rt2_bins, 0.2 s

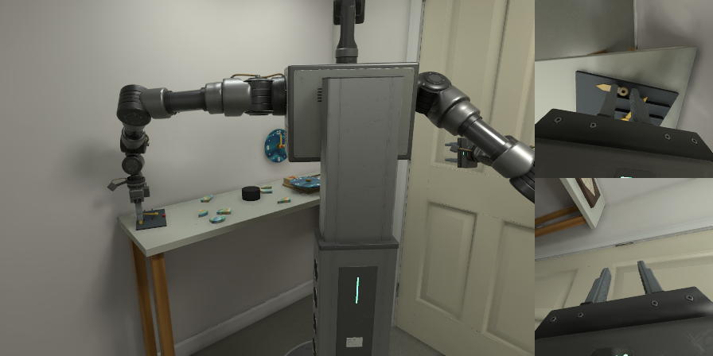R 311 -479 234, 97 16 -17, 17 3 99, 48. L 246 734 25, 0 0 -100, 95 31 0, 22. Base. Camera -994 247 504, 96 -1 -26, -1 -100 -2

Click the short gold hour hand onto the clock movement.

0 128 128 128 128 128 128 144 128 128 138 128 128 128 203 128 128 128
